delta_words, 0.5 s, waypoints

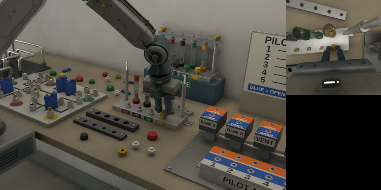R 81 466 941, 14 97 22, 84 0 -55, 21. Base. Camera 1369, 1 40 92, 100 -3 0

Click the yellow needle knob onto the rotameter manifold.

R down 16 close 21 B500500500
